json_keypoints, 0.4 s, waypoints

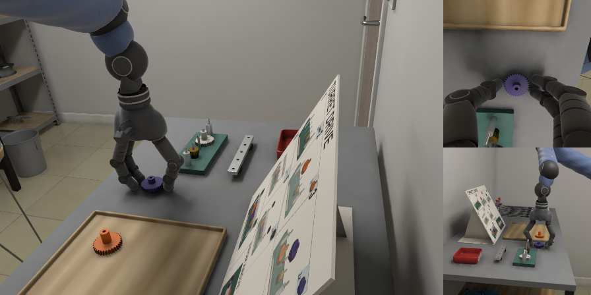R 633 -125 846, 0 -1 -100, -93 36 0, 55, tips 0 -40 177, 15 38 178, -15 38 178. Base. Camera 795 -805 1282, -1 88 -48, 100 -4 -8
{"arm": {"points": [632.5, -124.7, 965.7, 667.6, -138.8, 845.7, 597.4, -111.9, 845.6], "thumb": [0.0, -40.1, 176.7], "index": [15.2, 37.5, 178.0], "middle": [-15.2, 37.7, 178.3]}, "base": [0.0, 0.0, 0.000]}

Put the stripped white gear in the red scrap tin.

{"arm": {"points": [642.0, -111.3, 1018.5, 665.7, -121.0, 898.5, 618.5, -102.9, 898.4], "thumb": [0.0, -26.8, 176.7], "index": [15.2, 24.6, 178.0], "middle": [-15.2, 24.2, 178.3]}, "base": [0.1, 0.0, 0.000]}
